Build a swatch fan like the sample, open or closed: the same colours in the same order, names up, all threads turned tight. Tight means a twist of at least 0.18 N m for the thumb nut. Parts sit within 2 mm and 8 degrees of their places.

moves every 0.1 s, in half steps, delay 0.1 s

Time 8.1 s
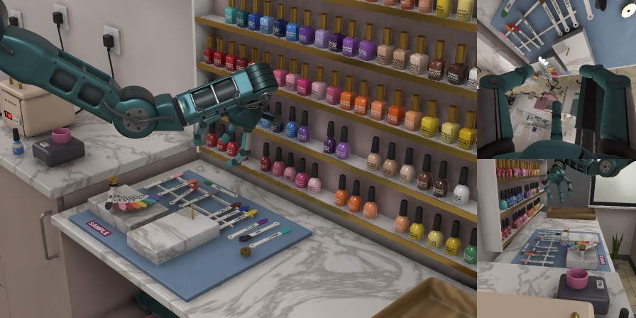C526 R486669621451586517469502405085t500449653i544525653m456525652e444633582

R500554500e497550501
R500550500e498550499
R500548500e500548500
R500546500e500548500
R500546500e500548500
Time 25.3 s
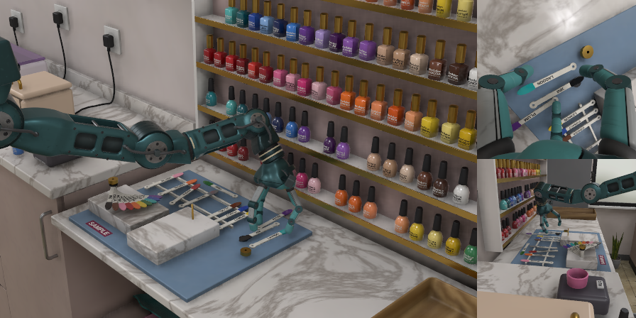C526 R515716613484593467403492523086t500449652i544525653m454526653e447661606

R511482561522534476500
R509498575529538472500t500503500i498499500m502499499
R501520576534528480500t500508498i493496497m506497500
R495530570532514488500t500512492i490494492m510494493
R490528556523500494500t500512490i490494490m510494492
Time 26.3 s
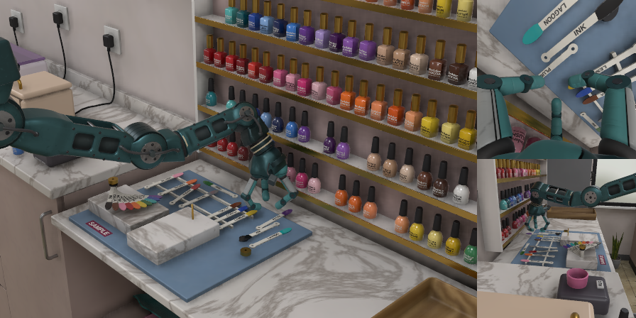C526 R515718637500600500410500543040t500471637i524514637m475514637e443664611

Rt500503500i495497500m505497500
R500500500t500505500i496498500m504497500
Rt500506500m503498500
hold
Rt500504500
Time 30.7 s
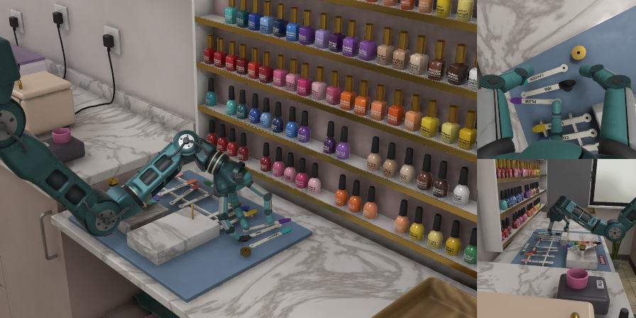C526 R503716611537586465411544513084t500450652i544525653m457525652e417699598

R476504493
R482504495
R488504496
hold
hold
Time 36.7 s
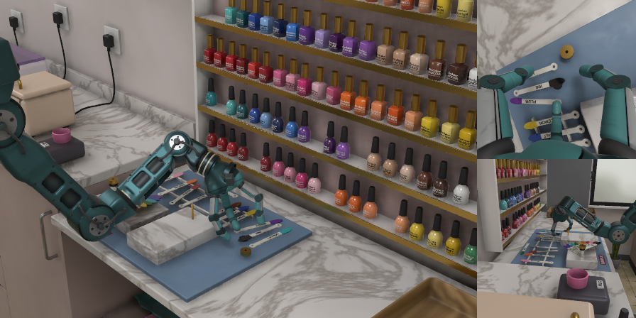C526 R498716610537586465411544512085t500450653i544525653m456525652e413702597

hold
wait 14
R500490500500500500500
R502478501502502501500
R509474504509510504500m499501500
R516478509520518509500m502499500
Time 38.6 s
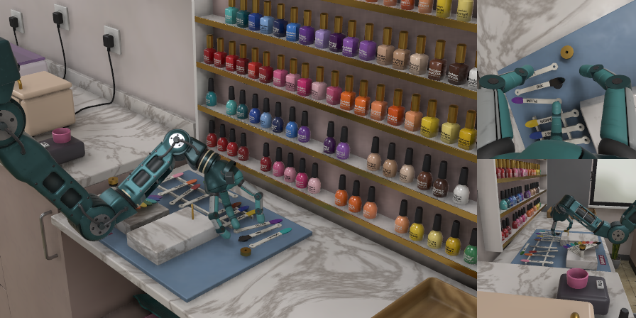C526 R498714610537586465411543513087t500450653i544525653m453527653e414701597

R524488514530530516500m503498500
R530498521536540518500t500503500i498499500m501499500
R533508523537546521500t500508497i493496497m505497499
R530514523537548521500t500512492i490494493m510494496
R526518518531544519500t500512489i490494490m510494494
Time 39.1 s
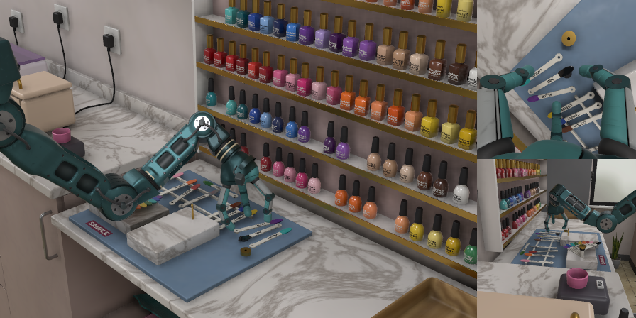C526 R504713614517597481415524546082t500453652i542524652m455526653e428690602

R523518516525538517500t500512487i490494487m510494490
R516516511518528513500t500511491i490494490m511494487
R512512508513520509500i490494494m510494490
R505508506508510506500i491495498m509495494
Ri495497499m508495498
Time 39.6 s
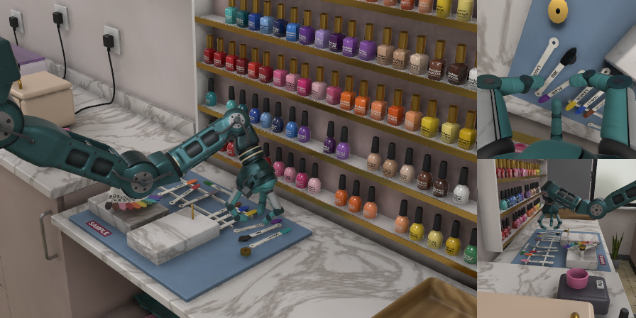C526 R509717618501600499432501573043t500471637i525515637m473516639e439677602

Rt500502500i495497500m505497499
Rt500505500i496498500m505497500
Rt500507500m504497500
Rt500505500
Rt500504500
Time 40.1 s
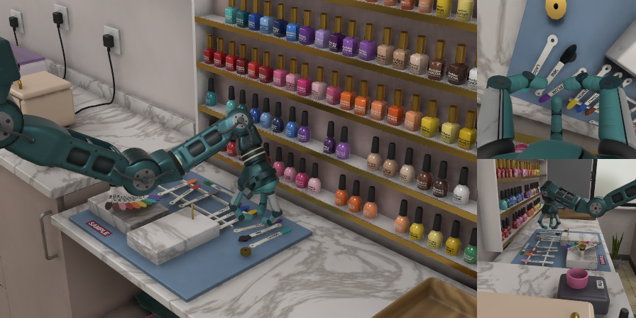C526 R509717619500600501433499574027t500477637i518510637m481511637e440676602

Rt500500499i497498499m502499499
Rt500501500i499500500m501500500
Rt500501499i498499499m503499499
Rt500501500i501501500m500500501
Rt500501500m499500500
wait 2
R501512496498504499500
R502526494498508499500
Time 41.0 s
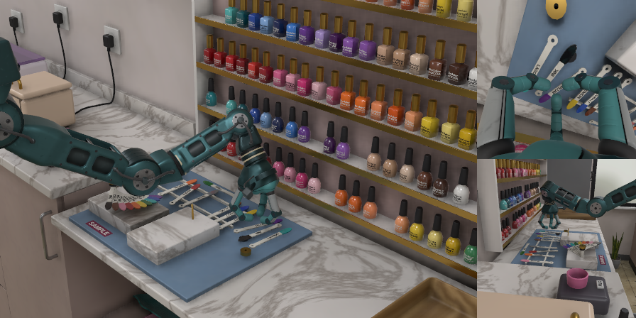C526 R509717619500600501432499574022t500481636i517510636m484509636e440676602

R501534496500508500500
R501530498
R498526499500502500500
R500520500
R500514500
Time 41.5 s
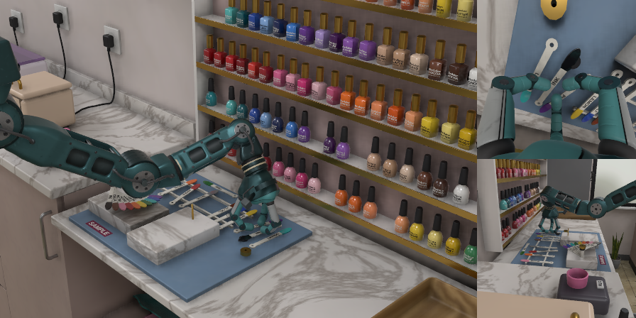C526 R509724618500600500436500577022t500481636i517510636m483510636e440677602

R500506500
hold
R500502500
hold
Rt500505500i496498500m504498500
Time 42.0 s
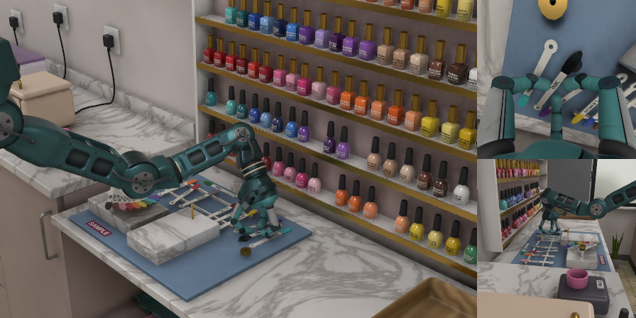C526 R509726618500600500436500577022t500481636i517510636m483510636e439677602

hold
Ri496498500m504498500
Rt500499500i496498500m504497500
Ri495497500m505497500
hold
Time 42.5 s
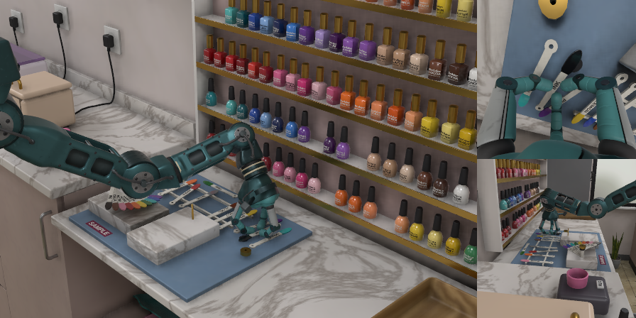C526 R509726618500600500436500577015t500484637i514508637m486508637e440677602

Ri495497500m505497500
Ri495497500m505497500
Ri495497499m505497499
Ri499499499m502499499
Rt500503499i499499498m502499498
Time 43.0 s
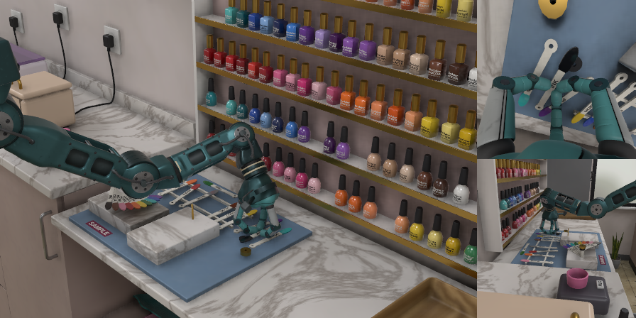C526 R509726618500600500436500577008t500481637i507504637m492505638e440677602

hold
hold
hold
R500496500
R500484500e500484500
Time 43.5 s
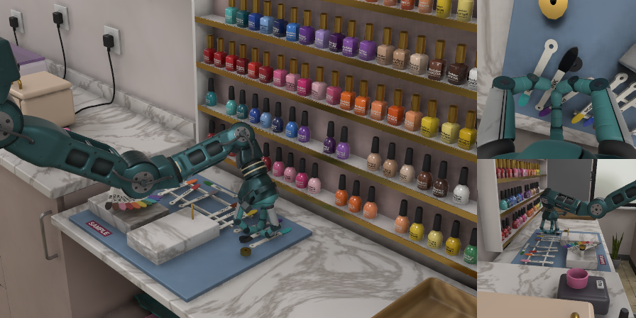C526 R509726618500600500436500577008t500481637i507504636m492505637e440677602

R500466500e500466500
R500452500e500454500
R498448499e500454500
R500454500e500456500
R500468500e500460500
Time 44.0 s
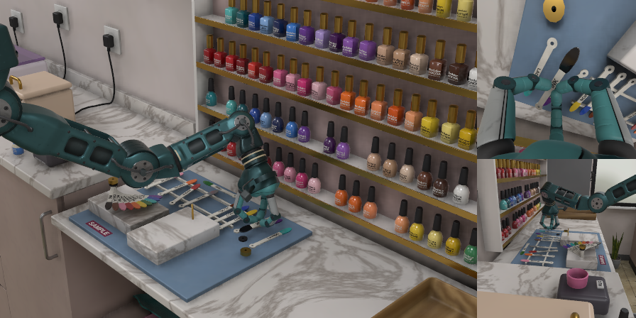C526 R509717618500600500436500577007t500483637i507504636m492504637e440670602

R500486500
hold
hold
hold
hold
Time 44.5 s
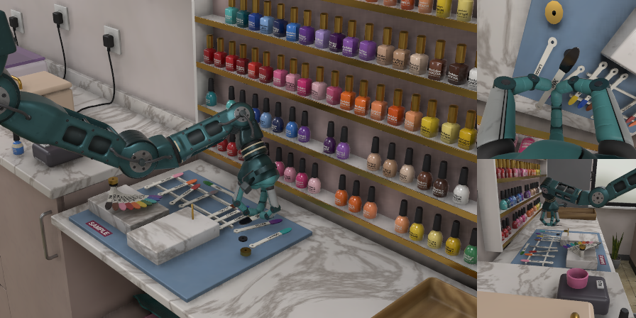C526 R509714618500600500436500577007t500483637i507504636m492504637e439665602

R497498498499500497500
R493498493501500496500
R484500484503500492500
R475502476505500486500
R462502464505500482500
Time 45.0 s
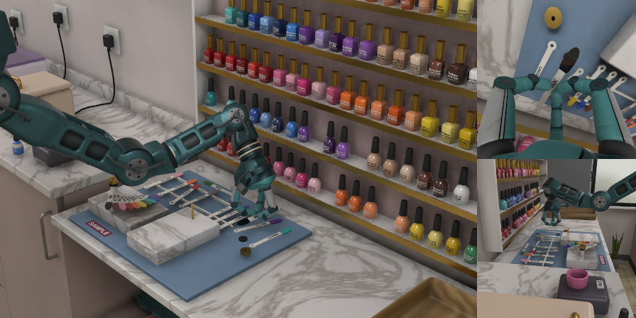C526 R507713616504600501436502577007t500483637i507504636m492504637e437669600

R451504451505500479500
R437516437
R428526428500500500500
R433532434496500512500
R444532447495500521500
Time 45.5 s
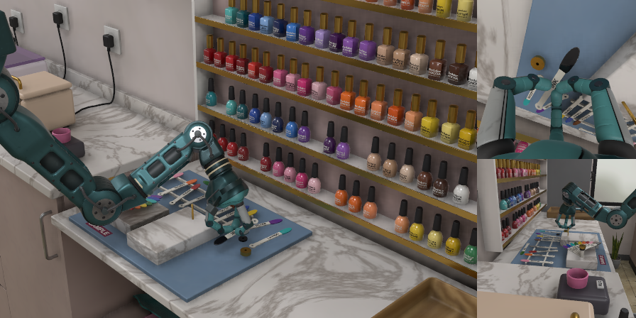C526 R493717601514599504437506577007t500483637i507504636m492504637e420687590

R460528463494500523500
R471522475495500518500
R485512487
R493504495498500503500
hold
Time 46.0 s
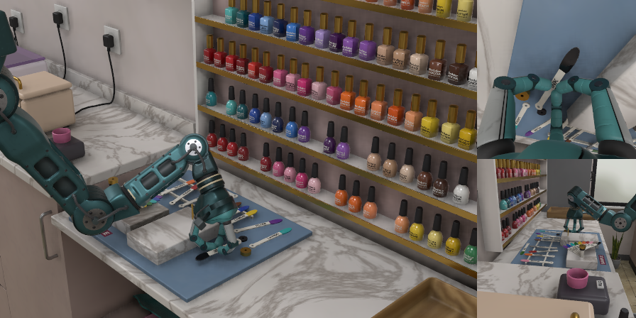C526 R484723594500600500436500577007t500483637i507504636m492504637e416691585

hold
hold
R500506500
R500514500
R498518499
R500516500
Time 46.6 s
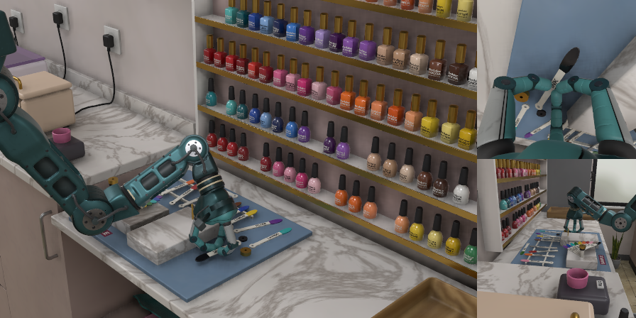C526 R484723594500600500436500577007t500483637i507504636m492504637e416691585

R500510500
hold
hold
R498502499502500501500
Rt500500499i502501500m498501500
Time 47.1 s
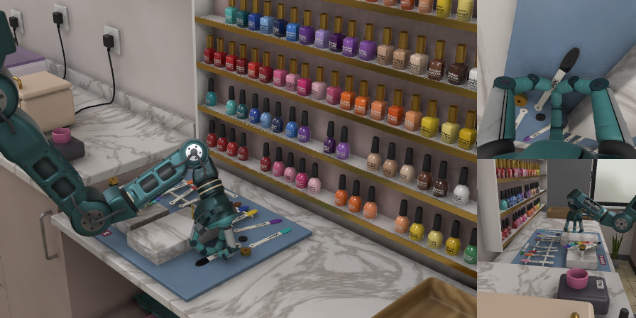C526 R484726594500600500436501577007t500483637i507504636m492504637e415691585

Rt500498499i507504500m494504500
R500502500t500497499i510506500m490505500
hold
hold
R500488500
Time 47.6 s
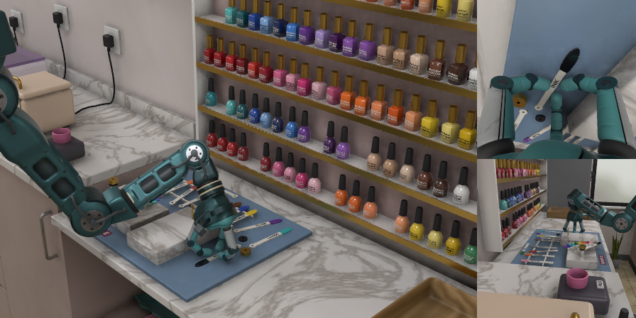C526 R484726594500600500436500577018t500480636i514508636m486508636e415691585

R502474501501500498500
R512458508504502488500
R522448520507504476500
R536446542513510460500
R547448562517514454500
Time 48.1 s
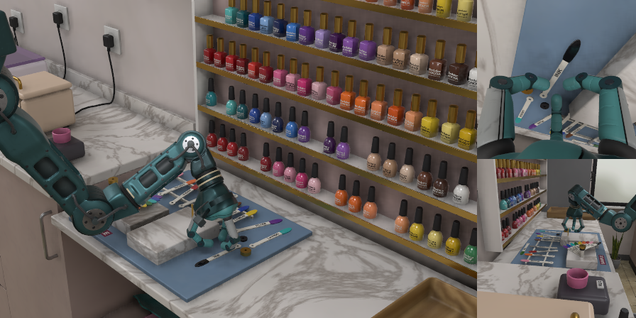C526 R486719596508600503437503578024t500479636i517510636m483510637e416691586

R558450581516518467500t500501500i499499499m502499499
R565450589511518488500t500502500i499499500m501499500
R564454583503516514500t500501500m501499500
R555462572496514531500t500501500m501500500
R543466557490510535500
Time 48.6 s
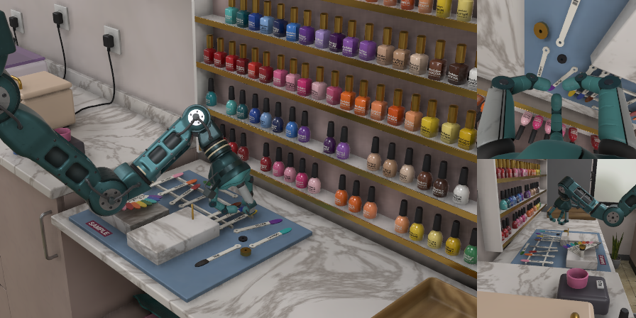C526 R501706615527596509450506586022t500481636i517510636m484509636e425682596

R532472544490508532500
R522478535493504524500
R515484525495504518500
R509490516496502512500
R505494511
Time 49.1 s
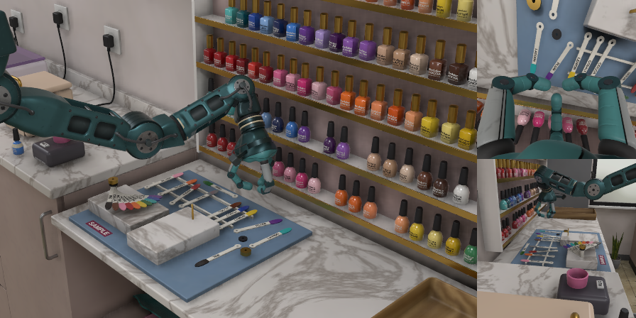C526 R509700626503600501455500589021t500481636i516509636m484509636e443654608

R503498507499500502500m499500500
hold
hold
hold
hold
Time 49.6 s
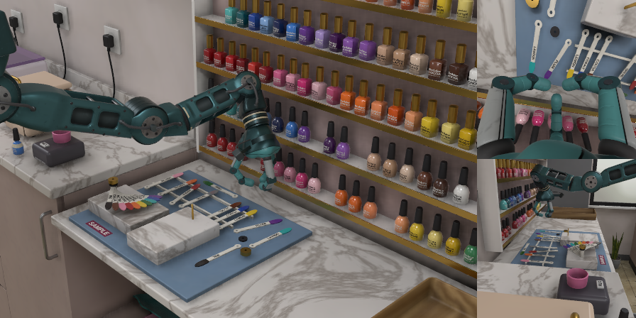C526 R509699627500600500456500590021t500481636i516509636m484509636e445648610

R500508500e501508498
R500524500e501524498
R498542499e501538498
R500552500e501542498
R500548500e500540500
R500538500e500538500
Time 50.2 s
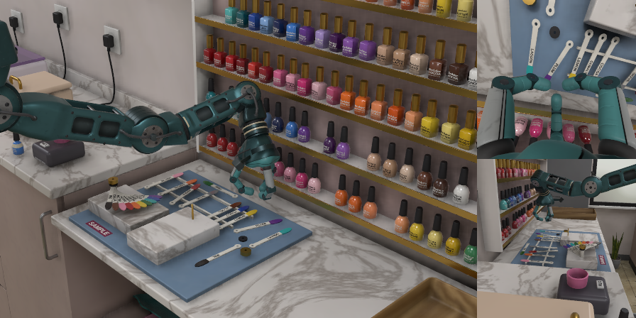C526 R509705627500600500456500590021t500481636i516509636m483510636e445655610

R500534500e500538500
R500540500e502540501
R500540500e502542501
R500528500e503538499
Re502522501
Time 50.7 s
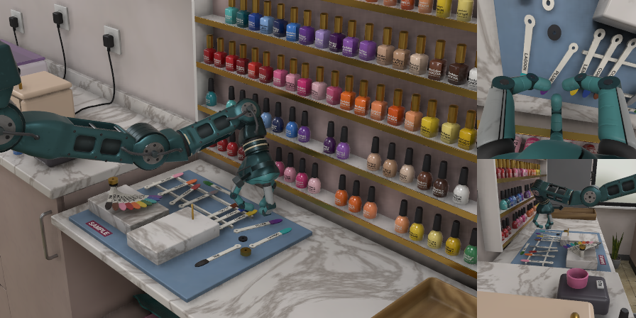C526 R509716627500600500456500590021t500481636i516509636m483510636e445665610

hold
hold
hold
hold
R499514502
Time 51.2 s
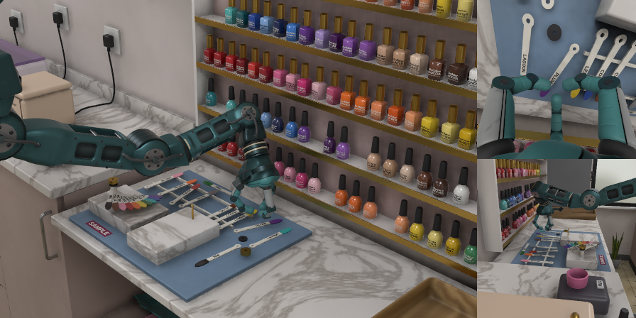C526 R509718627500600500456500590021t500481636i516509636m483510636e445667610

R496526502
R496532502501500503500
R497530501
R500524500500500500500
R500520500
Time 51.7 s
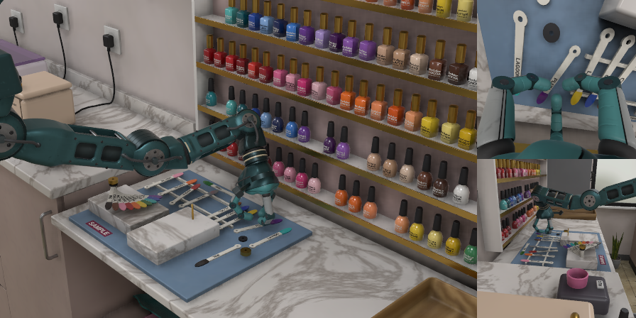C526 R509723628499600500456499590021t500481636i516509636m483510636e445668610

R500514500
R500508500
R500504500
hold
hold
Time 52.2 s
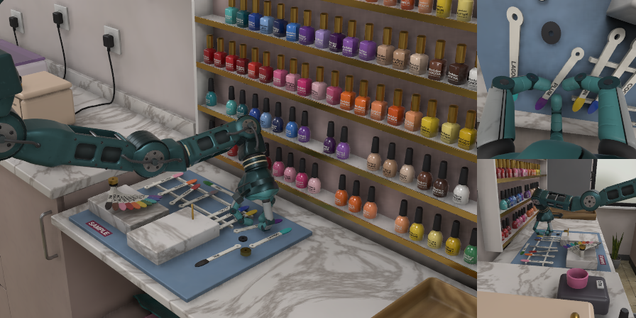C526 R509727628500600500455500590021t500481636i516509636m483510636e445668610

Rt500502500i498499500m502499500
Rt500505500i496498500m504498500
hold
Rt500499500i496498500m504498500
Ri496497500m500500501
Ri495497500
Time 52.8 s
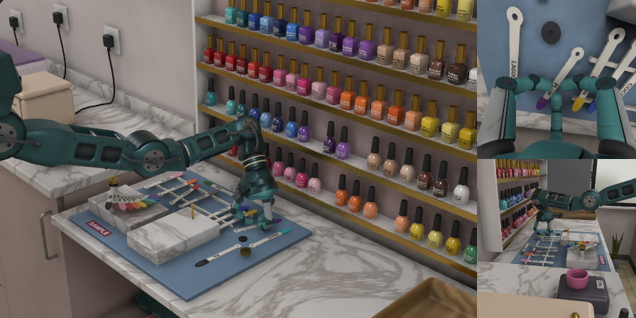C526 R509727628500600500455500590015t500483636i513508637m487508637e445668610

R500502500i495497500m499501500
Rt500501500i499499499m502499499
hold
Rt500502500
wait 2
R500500500
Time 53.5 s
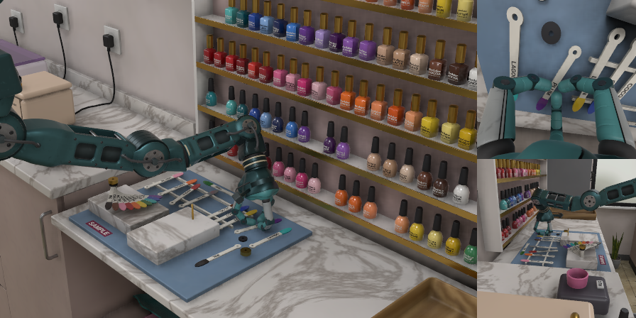C526 R509727628500600500456500590012t500483636i511506636m489507636e445668610

R500494500e500492500
R500484500e500484500
R500474500t500501499e500472500
R500466500e500466500
R500456500e500458500
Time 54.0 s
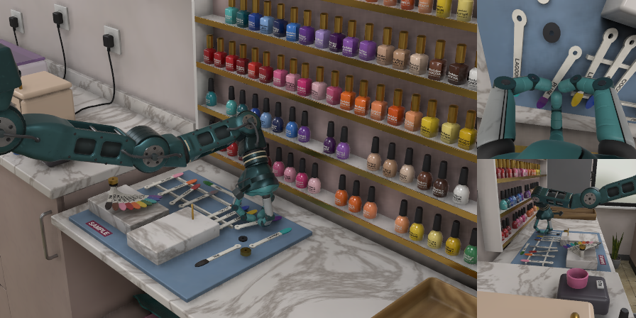C526 R509723628499600500455500590012t500483637i511506636m489507636e445665610

R500450500e500456500
R500442500e500454500
R500448500e500454500
R500452500e500456500
R500456500e500456500
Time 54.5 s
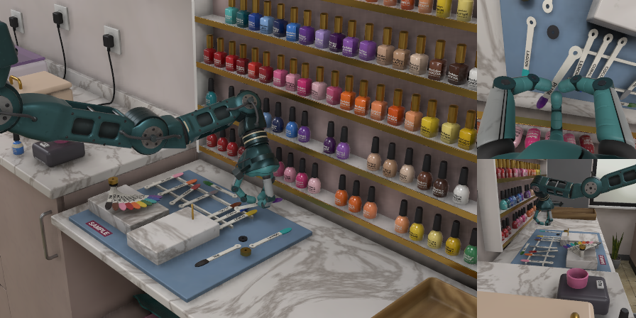C526 R509710628499600500455500590012t500483636i511506636m489507636e445654610

R500456500e500456500
R500460500e500456500
R500458500e500456500
R500458500e500456500
R500454500e500456500
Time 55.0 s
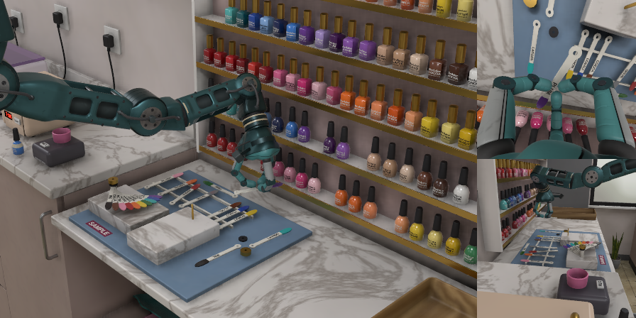C526 R509699628499600500455500590012t500483636i511506636m489507636e445643610

R500456500e500456500
R500458500e500456500
R500456500e500456500
R500456500e500456500
R500454500e500456500
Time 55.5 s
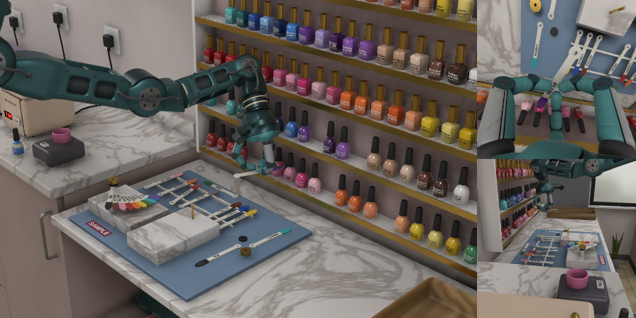C526 R509687628500600500455500590012t500483636i511506636m489507636e445632610

R500458500e500456500
R500456500e500458500
R499458502e500460500
R499460502e500460500
R500460500e500458500
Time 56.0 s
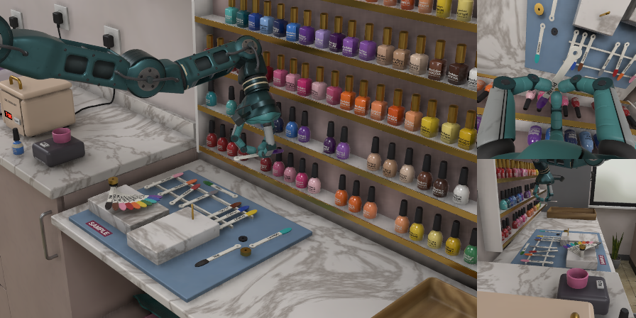C526 R509677628500600500456500590012t500483636i511506636m489507636e445621610

R498460499e500458500
R498454499e500456500
R500452500e500454500
R500456500e500454500
R500456500e500454500
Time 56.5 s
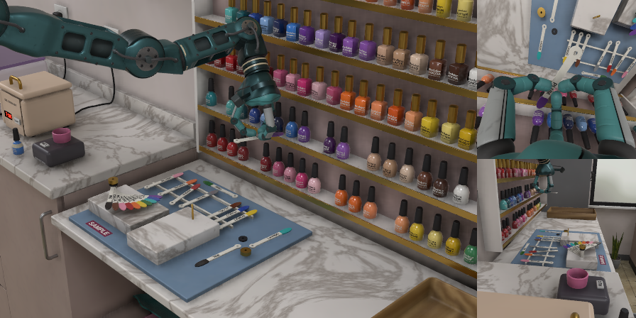C526 R509665628500600500455500590012t500483636i511506636m489507636e444610610

R500458500e500454500
R500462500e500456500
R500470500e500460500
R500480500e500472500
R500490500e500486500
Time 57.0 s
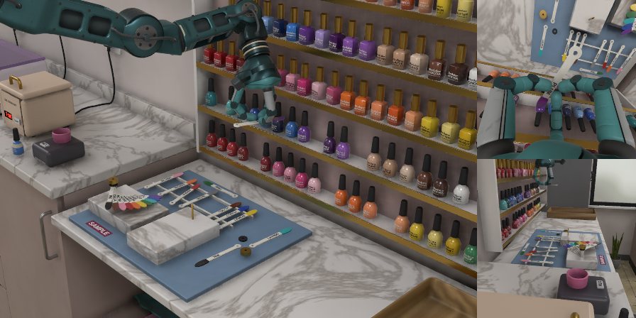C526 R509656628500600500455500590012t500483636i511506636m489507636e445598610

hold
R500498500
hold
hold
R498500499500502500500
R498504499501508498500
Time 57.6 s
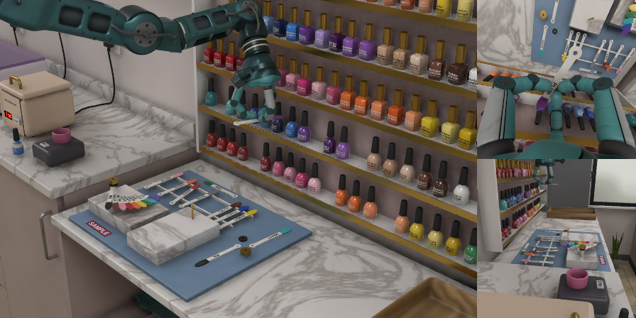C526 R509655628500600500455500590012t500483636i511506636m489507636e445597610

R497512498503516495500
R495520497507528490500
R493528495512538486500
R490536493515550481500
R487546491519558479500
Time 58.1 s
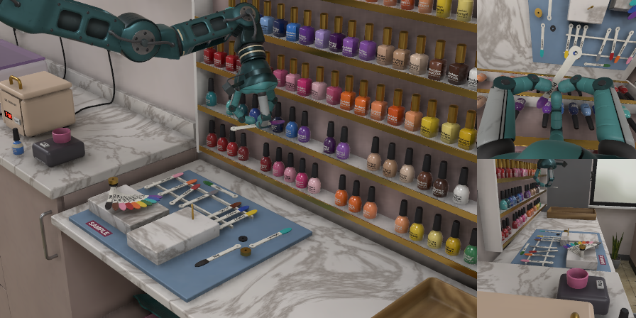C526 R508659627506600504473498596012t500483636i511506636m489507636e443602608

R484550489524564475500
R482550487530564474500
R479550485534564475500
R477548484536562476500
R473546479539562479500
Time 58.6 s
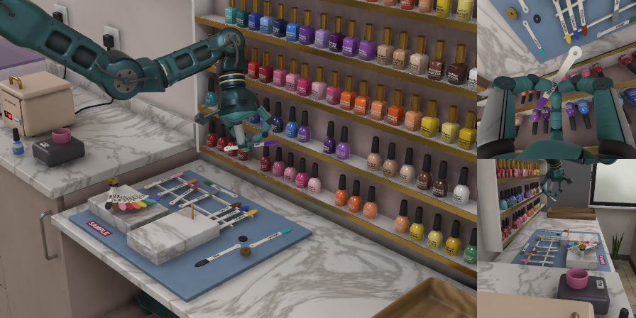C526 R505671625533593516523476594012t500483636i511506636m489507636e433621600

R469546478543562484500
R465546476544562489500
R464546475545562495500
R462544474544562504500
R461542473541562514500
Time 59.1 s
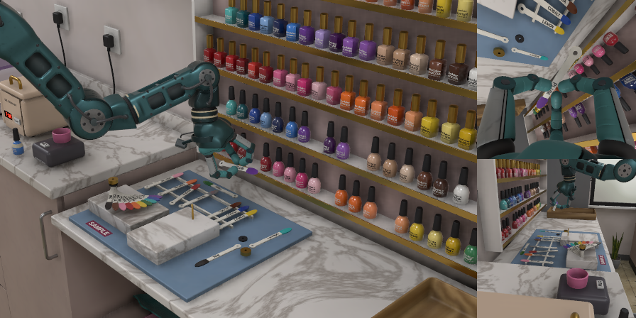C526 R498683620556580523560442555012t500483636i511506636m489507636e417637588

R461538473536562522500
R458538473533562530500
R457536475527562535500
R457534475523562540500
R455532476518560541500
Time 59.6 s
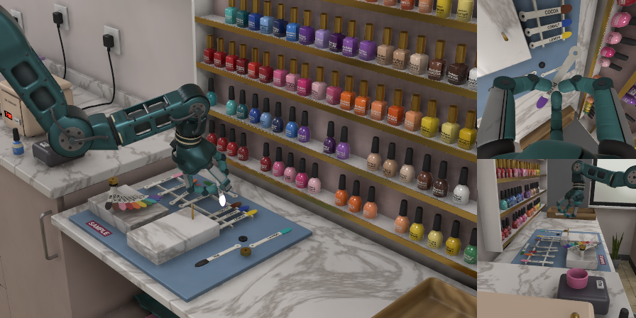C526 R488692613553583519584446501012t500483636i511506636m489507636e410642581

R452530479514560544500
R448528481508560545500
R445524484504558544500
R444522490499550540500
R447520500495540538500
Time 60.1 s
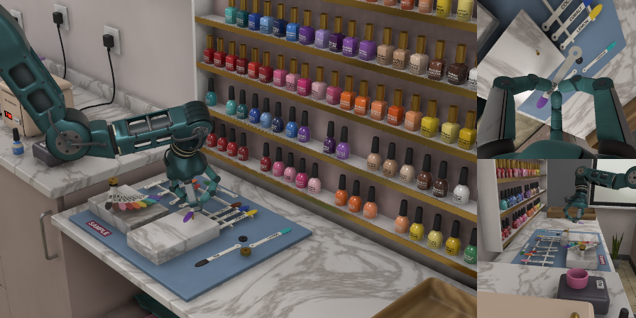C526 R475700608526596508584481449012t500483636i511506636m489507636e410642578

R455516505496528531500
R467512509496518524500
R483508507
R495502504
R500498500500500500500
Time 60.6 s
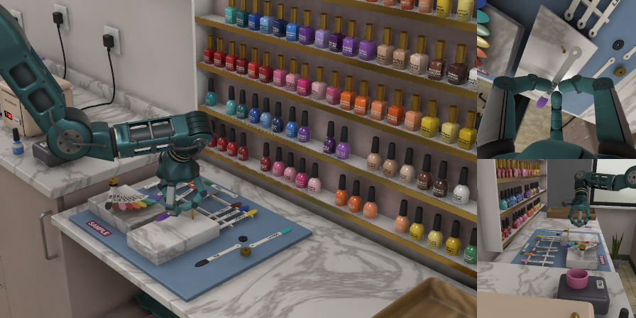C526 R463705608500600501569501427012t500483636i511506636m489507636e411642578

hold
R500500500
hold
R500500500499500502500
R494502501494500505500
